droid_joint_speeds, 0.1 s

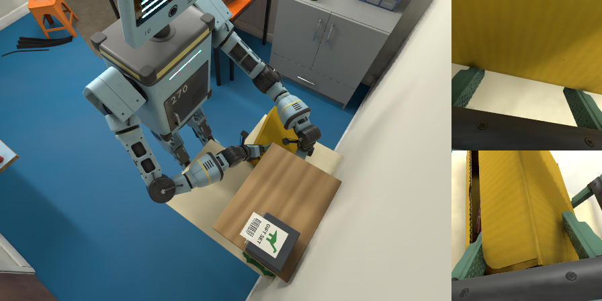R joints 52 24 -80 95 -126 25 -52, 410 89 881, 26 82 -50, 77 13 62, 83. L joints 62 8 -50 45 -137 83 -144, 572 163 818, 2 -2 -100, -19 98 -2, 96. Torso joints 516. Base. Camera 639 -453 1936, -30 35 -89, 80 59 -3

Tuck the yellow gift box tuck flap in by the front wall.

[0.00, 0.00, 0.00, 0.00, 0.00, 0.00, 0.00, 0.33, 0.00, 0.00, 0.00, 0.00, 0.00, 0.00, 0.00, 0.13, 0.000, 0.000, 0.000, 0.00]
